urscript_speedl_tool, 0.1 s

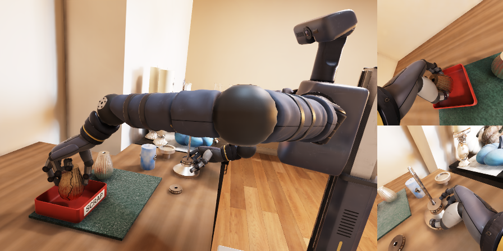R 41 369 797, -73 56 -38, -46 -1 89, 41, tips 18 8 125, 17 85 126, 6 44 67, -10 41 60, -22 40 54. L -263 315 526, 0 100 0, 100 0 6, 47, tips 15 -15 124, 24 -76 126, 6 -77 125, -10 -43 56, -22 -42 51. Camera 397, 3 26 97, 99 -11 0

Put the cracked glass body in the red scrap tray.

speedl(in_tool([0.000, 0.000, 0.000, 0.00, 0.00, 0.00]), a=5) # right
rq_move(186) # right
set_thumb([0.000, 0.000, 0.000]) # right
set_index([0.000, 0.000, 0.000]) # right
set_middle([0.000, 0.000, 0.000]) # right
set_ring([0.000, 0.000, 0.000]) # right
set_little([0.000, 0.000, 0.000]) # right
speedl(in_tool([-0.007, 0.003, 0.054, 0.00, 0.00, 0.00]), a=5) # left
rq_move(170) # left
set_thumb([0.000, 0.000, 0.000]) # left
set_index([0.000, 0.000, 0.000]) # left
set_middle([0.000, 0.000, 0.000]) # left
set_ring([0.000, 0.000, 0.000]) # left
set_little([0.000, 0.000, 0.000]) # left
